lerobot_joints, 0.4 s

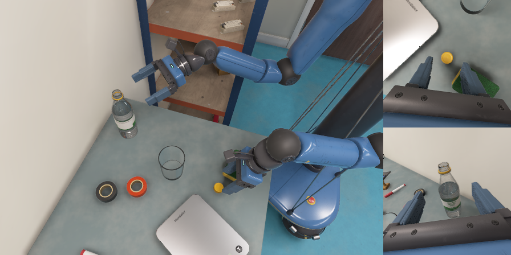R joints 35 7 109 31 -46 151, 604 -479 967, 94 -20 -26, -21 -98 0, 94. L joints -35 26 85 0 -86 166, 568 -127 847, 35 -24 -91, -74 -67 -10, 56. Torso joints 614. Camera 845 -21 1540, -38 -38 -84, -75 66 4
{"right_j1.pos": 34.8, "right_j2.pos": 6.8, "right_j3.pos": 108.6, "right_j4.pos": 31.2, "right_j5.pos": -46.1, "right_j6.pos": 150.9, "right_grip.pos": 100, "left_j1.pos": -35.1, "left_j2.pos": 26.0, "left_j3.pos": 85.2, "left_j4.pos": 0.0, "left_j5.pos": -86.2, "left_j6.pos": 166.2, "left_grip.pos": 60, "t1.pos": 614.5}

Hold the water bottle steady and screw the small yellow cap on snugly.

{"right_j1.pos": 33.0, "right_j2.pos": 9.2, "right_j3.pos": 96.2, "right_j4.pos": 35.1, "right_j5.pos": -36.8, "right_j6.pos": 144.9, "right_grip.pos": 100, "left_j1.pos": -34.9, "left_j2.pos": 35.7, "left_j3.pos": 68.2, "left_j4.pos": 0.3, "left_j5.pos": -91.1, "left_j6.pos": 166.2, "left_grip.pos": 50, "t1.pos": 614.5}
